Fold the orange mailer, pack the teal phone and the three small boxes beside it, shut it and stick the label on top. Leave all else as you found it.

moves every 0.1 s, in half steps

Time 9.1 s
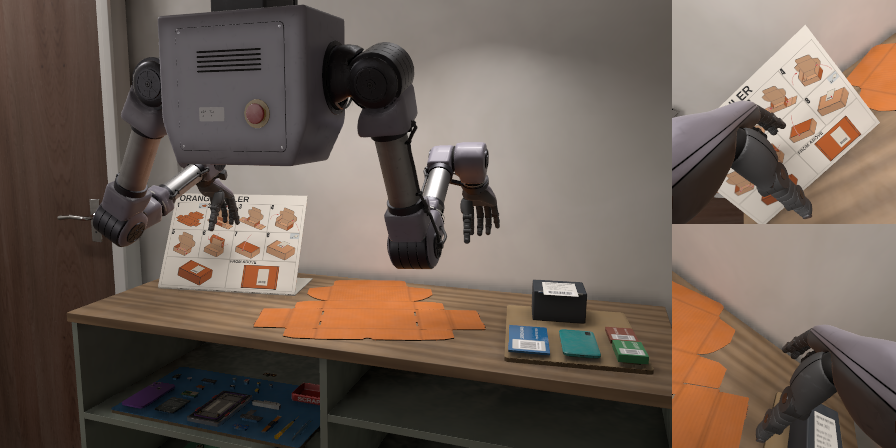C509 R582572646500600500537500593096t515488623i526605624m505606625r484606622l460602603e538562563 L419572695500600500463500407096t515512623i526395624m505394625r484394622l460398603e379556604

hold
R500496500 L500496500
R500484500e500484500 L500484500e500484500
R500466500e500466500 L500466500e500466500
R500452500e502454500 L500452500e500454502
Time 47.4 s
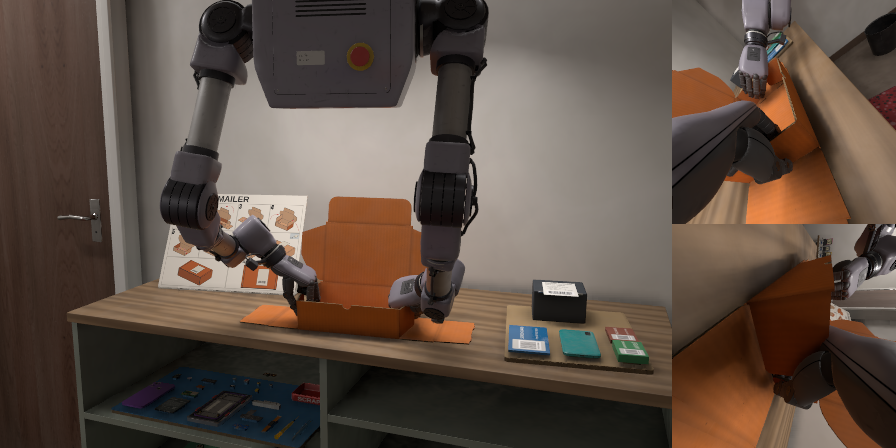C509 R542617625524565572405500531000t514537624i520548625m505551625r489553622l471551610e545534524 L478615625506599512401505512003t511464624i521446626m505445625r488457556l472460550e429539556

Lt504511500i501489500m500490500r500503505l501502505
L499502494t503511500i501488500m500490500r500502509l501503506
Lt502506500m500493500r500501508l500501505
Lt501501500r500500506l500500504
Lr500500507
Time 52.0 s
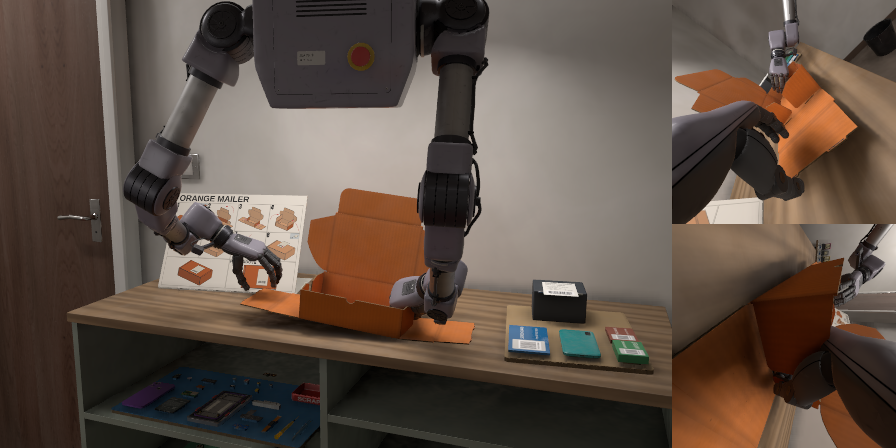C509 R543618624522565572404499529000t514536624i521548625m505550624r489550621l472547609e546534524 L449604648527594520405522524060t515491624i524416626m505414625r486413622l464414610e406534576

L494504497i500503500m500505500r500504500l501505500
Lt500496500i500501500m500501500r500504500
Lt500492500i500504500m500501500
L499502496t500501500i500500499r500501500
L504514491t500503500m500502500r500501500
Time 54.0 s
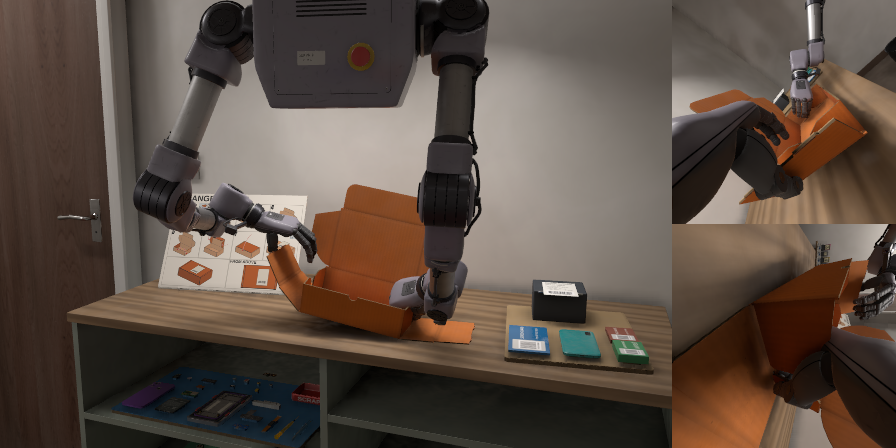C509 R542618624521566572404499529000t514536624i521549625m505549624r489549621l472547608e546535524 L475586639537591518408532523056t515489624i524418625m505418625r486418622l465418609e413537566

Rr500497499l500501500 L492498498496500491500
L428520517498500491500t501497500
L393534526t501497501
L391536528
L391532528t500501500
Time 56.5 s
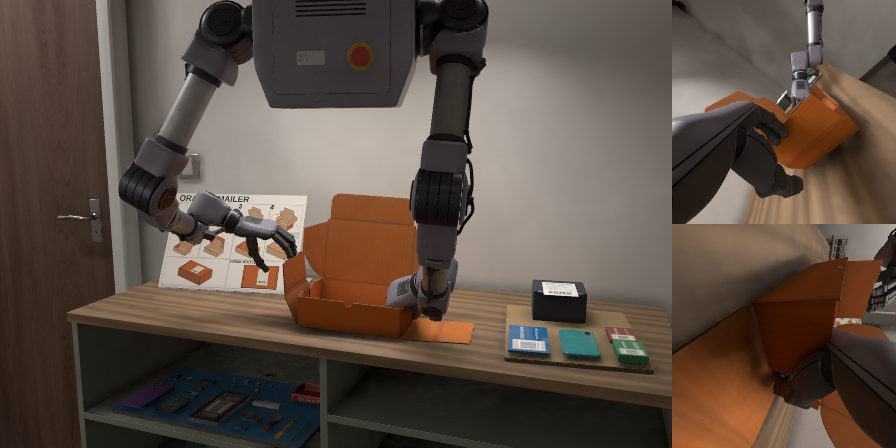C509 R542618624529564571405509530000t514536624i521549625m505550624r489549621l472548609e544534524 L461589642541590517410537522057t515489625i524415626m505418625r486418622l465418609e406533569

Li500502500
L509500496t500501499i500501499m500498500r500499500l500499500
L554492484
L599488472501502504500t500502500i500499500m500496501r500498500l500498500
L605502471502502509500
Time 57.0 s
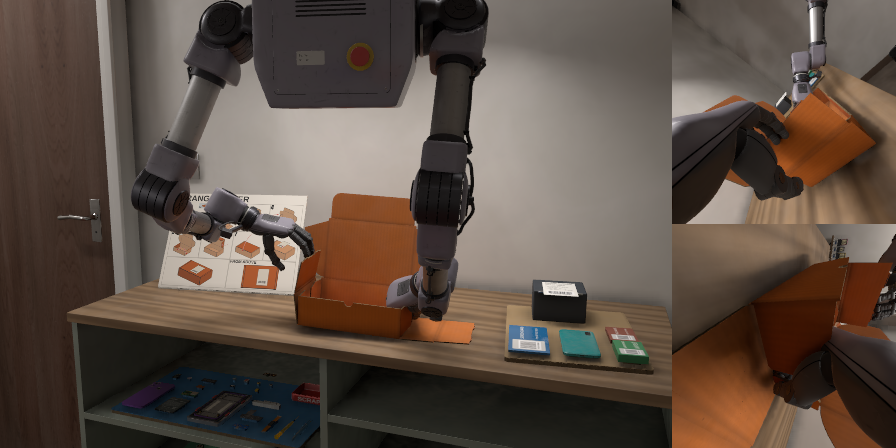C509 R542618624529564571405509530000t514536624i521549625m505550624r489549621l472548609e544534524 L475587639539590517409535524059t515490624i524416625m505415626r486416622l464416609e413536566

L584522475502500513500m500498500l500499500
L557536480503500515500t500502500i500497500r500498500l500498500
L543544486505500517500
L529550489504500519500t500503500i501492500m500498500r500497500l499498500
L522556490504500521500t500501500i501494500m500499500r500499500
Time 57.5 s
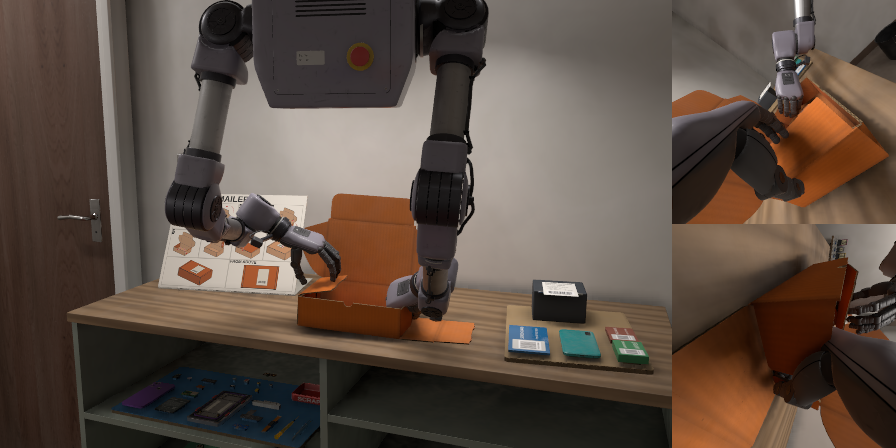C509 R542618624529564571405509530000t514536624i521549625m505550624r489549621l472548609e544534524 L488598635525595520405520524064t515493624i524413625m505413625r486413622l464413609e430541561

L514550492504500519500
L507542495505500515500t500498500i500501500m500502500r500501500l500502500
L503536496506500511500m500501500r500503500l501503500
L503532496508500510500t501491500i500505501m500502500r500505500l501505500
L502526498511498506500t501481498i499510500m500505499
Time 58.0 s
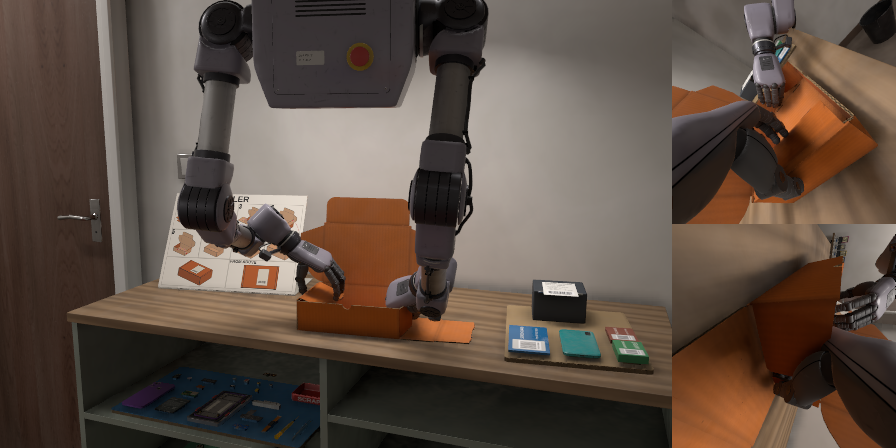C509 R542618624530564571405510531000t514536624i521548625m505550624r489550622l472548609e543534524 L489607635514595526403507525060t515490624i524414626m505415625r486417622l464417610e436542560

L500522498511498504500t501477497i499513499m500506499r500503500l501503500
L498522500512500502500t502477497i499512499m500505499
L498520500510500502500t504475496i499515498m500506499r500505500l501504500
L500520500510500502500t505474495i499513499m500508500r501507500l501506500
L502520498510500502500t504474494i499512498m500508499r501507499l501506500
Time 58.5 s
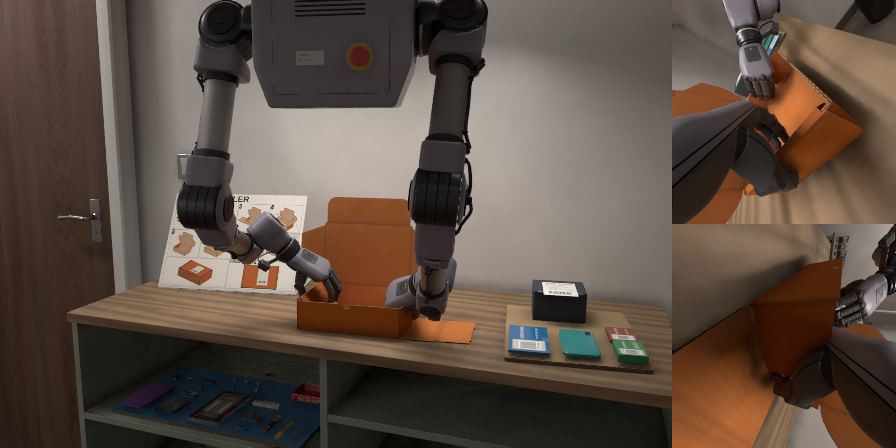C509 R542618624530564570405510531000t514536624i521548625m505550624r489549622l472548609e543534524 L487612636511593536403501525037t514479623i523427625m505426624r487424622l466424610e437541557

L505518497508500502500t504473493i499511498m500507499r501506499l501505500
L505516497506500501500t505472492i499511498m500506499r500505500l501505500
L504516499504500499500t505472492i499511498m500505500r500504500l501504500
L502516500503500496500
L502514500503500494500t506474492
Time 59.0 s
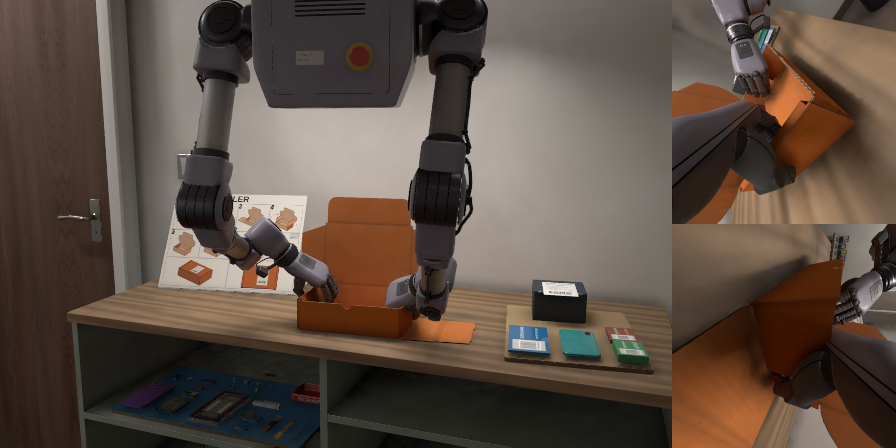C509 R542618624530564570406510531000t514536624i521548625m505550624r489549622l472548609e543534524 L486614637510591541403500525025t513473623i522432624m505433623r487430621l467430610e437541556

L500512502503500494500t505475492i499509498
L500512502504500491500
L498510502505500485500
L496508501503500484500t505478493m500502499
L495508503501498484500
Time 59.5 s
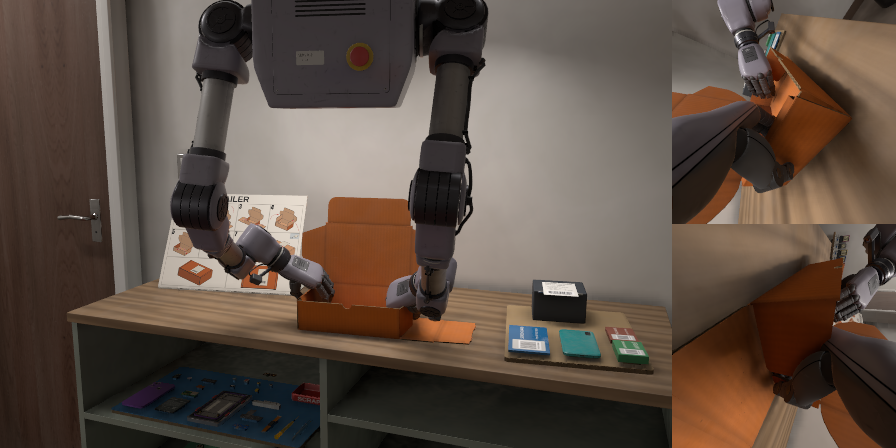C509 R542618624530564570406510532000t514536624i521548625m505550624r489549622l472548609e543534524 L484614637520588544404510525023t512468622i523430624m505431624r487431621l467430610e434540556

L495506505501498484500t506477492i499516496m500509498r500504500l501503500
L495504505503498486500t506478493i499517496r500505500l501505500
L497502506503500486500i498518495m500511497r500506499
L497502506501498484500
L495502505503498486500
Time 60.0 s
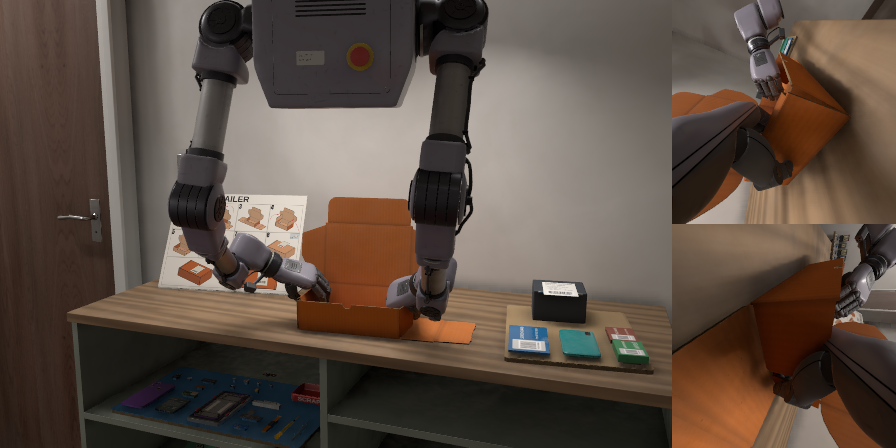C509 R542618624531564570406510532000t514536624i521548625m505550624r489550622l472548609e543534524 L484615637530584545405521525020t512466622i523430625m505431625r487432622l468434610e432541558

L495502505502498488500m500511496l500502500
hold
hold
hold
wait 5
L505504507500500508500t503490497i499509498m500506498r500503499l500501500
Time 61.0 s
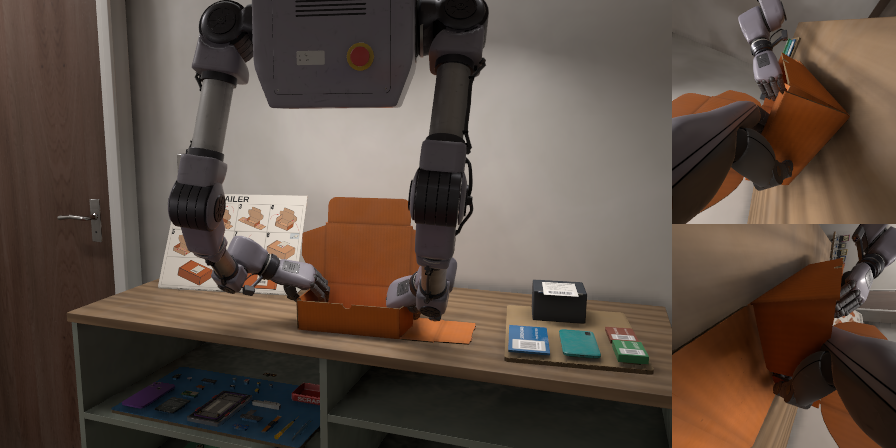C509 R542618624530564570406510532000t514536624i521548625m505550624r489550622l472548609e543534524 L483615637534582545406525525019t512465622i522431625m505431625r487432622l468434610e432541558

L508504510501502516500t500501500i500501500m500501500r500501500l500499500
L508506510501500516500i500499500m500499500r500499500
L505506507500498512500t503501501i500501500m500501500r500501500l500500499
L503504505t504488498i499509499m500505499r500502499
Lt505476492i499515496m500509497r500504499l500501500
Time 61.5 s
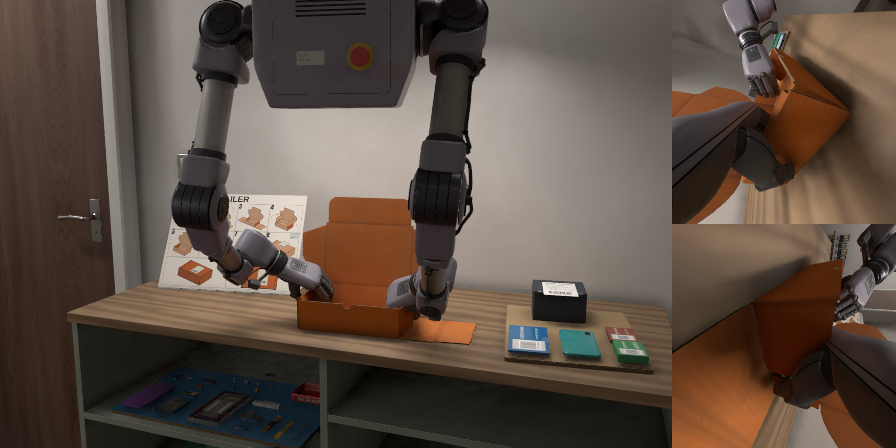C509 R542618624531564570406510532000t514536624i521548625m505550624r489549622l472548609e543534524 L485615638524586546404514526025t513469623i523428625m505430625r487432622l468434609e434541558

Lt504472489i499516495
Li499515496m500508498l500501500
L502500500499500496500i499513497r500503499
L500498500498500491500t505476490
L500498500498500487500
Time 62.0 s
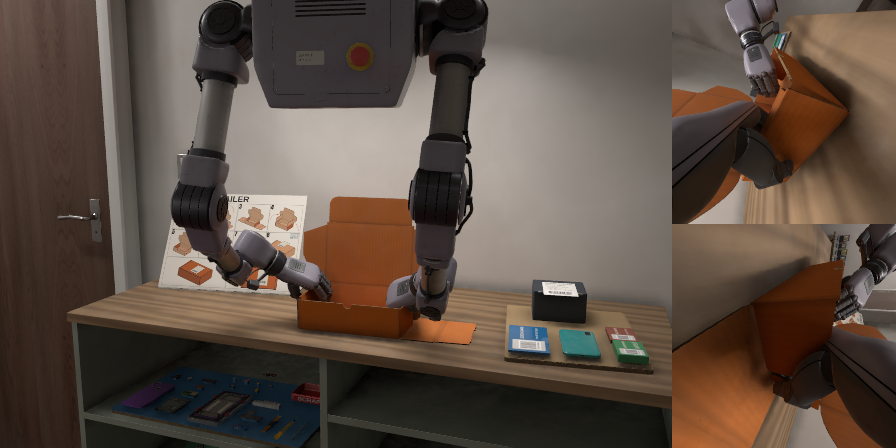C509 R542618624530564570406510532000t514536624i521548625m505550624r489549621l472548609e543534524 L484615639525585545404515525017t512465622i522433625m505433625r487433621l468435609e433541559

L498498500499500485500i499513496l500501500
L498498500501498486500
L498500500502498488500
L498500502
L498500502
